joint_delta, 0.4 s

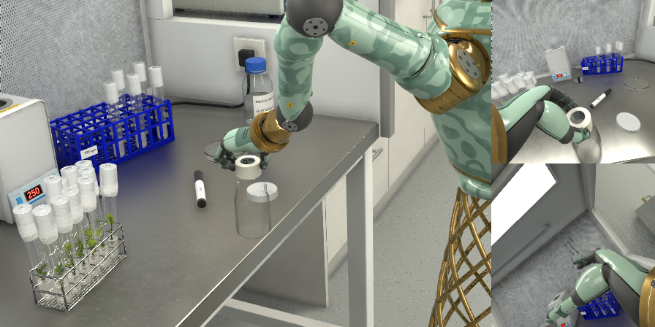R joints 124 94 61 130 -46 7 35, 416 -181 379, 37 93 2, 89 -37 27, 81, tips 13 -10 103, 18 89 104, 3 90 105. L joints 143 38 1 132 -16 33 8, 409 174 137, 20 -51 -84, -96 -27 -7, 37, tips 13 -13 105, 18 -63 106, 3 -63 105. Torso joints 686. Camera -230 1255 713, 46 -78 -42, -87 -48 -7

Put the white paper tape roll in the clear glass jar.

R499501501500501500499500 L499502501500496493500485t500490499i500506499m500504499
